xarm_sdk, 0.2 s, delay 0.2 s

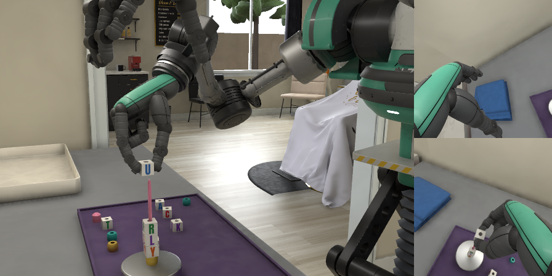R 509 -142 182, 7 38 -92, 98 -18 0, 5, tips 15 33 124, 16 61 125, 6 45 63, -10 42 56, -22 42 51. L 554 -13 335, 0 0 -100, -100 0 0, 96, tips 15 12 123, 21 -106 124, 4 -106 125, -13 -107 122, -28 -104 102. Camera 742 387 337, -52 -83 -20, -85 53 0
right.set_servo_cartesian([508.6, -141.8, 181.8, 179.9, -22.6, 79.6])
right.set_gripper_position(43)
right.move_thumb(14.9, 33.3, 124.3)
right.move_index(16.0, 61.5, 125.2)
right.move_middle(6.4, 45.0, 62.8)
right.move_ring(-9.8, 42.4, 56.1)
right.move_little(-22.1, 42.1, 51.1)
left.set_servo_cartesian([553.7, -12.7, 335.2, 179.8, 0.2, -90.0])
left.set_gripper_position(850)
left.move_thumb(15.1, 12.0, 123.1)
left.move_index(21.1, -105.7, 124.2)
left.move_middle(4.0, -106.2, 125.3)
left.move_ring(-12.5, -106.9, 121.6)
left.move_little(-28.1, -104.4, 102.2)

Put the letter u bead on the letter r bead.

right.set_servo_cartesian([506.2, -141.1, 178.1, 179.9, -22.7, 78.2])
right.set_gripper_position(0)
right.move_thumb(15.8, 44.6, 121.0)
right.move_index(17.0, 51.0, 122.0)
right.move_middle(6.4, 44.6, 63.0)
right.move_ring(-9.8, 42.6, 56.0)
right.move_little(-21.8, 42.1, 51.0)
left.set_servo_cartesian([553.7, -12.6, 335.2, 179.8, 0.2, -90.0])
